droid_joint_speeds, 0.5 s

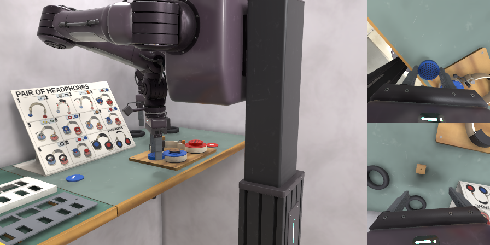R joints 96 41 -114 67 -72 12 101, 581 -335 88, 0 0 -100, -26 96 0, 104. L joints 93 5 -110 118 -71 -7 72, 277 -20 65, 0 0 -100, 78 -63 0, 54. Torso joints 785. Base. Camera -394 804 375, 55 -81 -20, -83 -56 -1

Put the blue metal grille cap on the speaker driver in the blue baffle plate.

[-0.01, 0.00, 0.00, 0.00, 0.01, 0.00, 0.00, 0.06, 0.05, -0.32, 0.06, -0.31, 0.01, 0.16, 1.84, 0.60, 0.003, 0.000, 0.000, 0.000]
